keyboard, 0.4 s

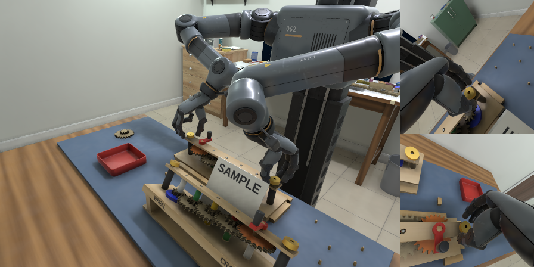R -23 350 690, 0 100 -1, -98 0 -18, 33, tips 17 22 124, 26 71 125, 6 71 124, -13 40 67. L 191 349 461, -1 100 1, -91 -1 -41, 33, tips 17 -22 123, 26 -71 124, 6 -72 125, -13 -40 66. Camera 1260, 1 45 89, 100 -3 0

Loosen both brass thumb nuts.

R> r1 e10 x1 L> a1 e10
